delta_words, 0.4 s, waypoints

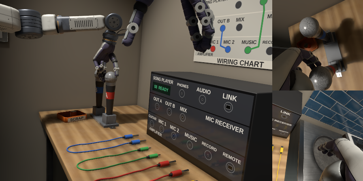R 45 -16 386, 0 100 0, 100 0 4, 96, tips 15 -12 123, 21 106 124, 4 106 125, -13 107 122, -28 104 102. L -100 119 982, 32 88 -34, 70 -46 -55, 55, tips 15 -12 124, 24 -82 125, 6 -82 125, -10 -40 66, -22 -39 60. Camera 334, 1 17 98, 100 -6 0

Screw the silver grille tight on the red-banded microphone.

R right 0 tipaway 0 L left 1 ccw 12 close 21t500496500i500504500m500504500r500500500l500500500
